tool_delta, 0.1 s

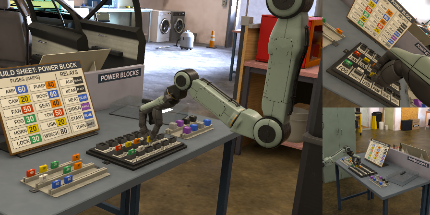R -2 534 1618, -1 100 -1, -82 0 58, 2, tips 19 45 148, 29 66 150, 7 66 149, -14 51 67. Base. Camera 613, 2 25 97, 100 -8 0

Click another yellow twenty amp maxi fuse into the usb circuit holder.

R500500504500499500498t504530487i497482492m499485492r500500500 B500500500
